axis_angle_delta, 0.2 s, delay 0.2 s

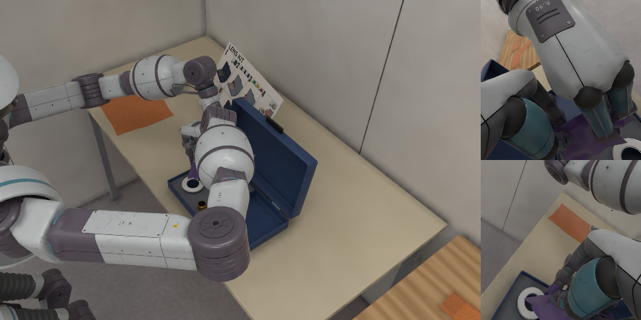R 636 -116 203, 2 0 -100, 9 100 0, 0, tips 22 51 152, 30 68 154, 6 65 153. L 719 -118 203, -3 0 -100, 3 100 0, 0, tips 23 -49 152, 29 -69 154, 6 -66 153. Base. Camera 64 -999 1263, 46 53 -72, 77 -64 2

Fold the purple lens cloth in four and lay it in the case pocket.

right position: 0.0 0.1 0.0; rotation: -0.98 0.11 -0.19 0.1; thumb: 0.2 1.6 -0.6; index: -0.1 -1.2 -0.5; middle: 0.0 -0.5 -0.2
left position: 0.0 0.1 0.0; rotation: -0.99 -0.06 0.13 0.1; thumb: 0.1 -1.6 -0.6; index: 0.0 1.3 -0.5; middle: 0.0 0.4 -0.2
base: 0.0 -3.0 0.0
